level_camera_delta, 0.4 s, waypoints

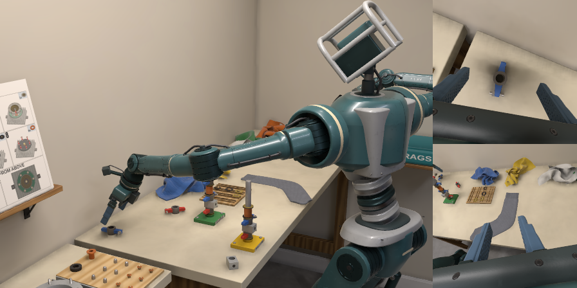R 485 458 2023, -81 57 12, 15 1 99, 43. L -341 712 1588, -47 87 15, 30 -1 95, 110. Base. Camera 1605, 0 29 96, 100 0 0

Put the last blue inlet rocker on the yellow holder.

R500500500 L499500505501499501500 B500500500
